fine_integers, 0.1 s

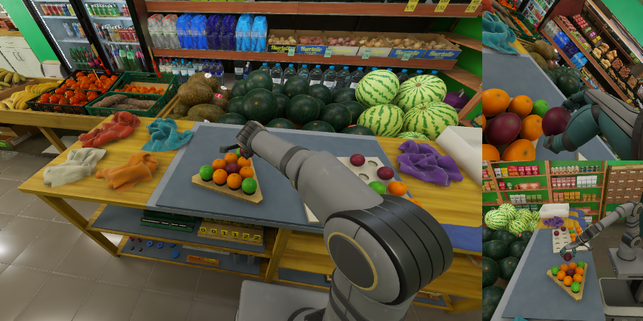R 527 222 147, 21 2 -98, 97 9 21, 48, tips 13 8 104, 18 69 105, 3 69 105. Base. Camera 21 171 577, 72 10 -69, 14 -99 0
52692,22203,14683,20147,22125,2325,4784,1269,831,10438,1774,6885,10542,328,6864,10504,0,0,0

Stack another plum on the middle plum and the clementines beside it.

51853,24402,11641,19790,22443,2331,3327,1289,1874,10354,1700,6234,10454,346,6424,10434,-10,-5,1
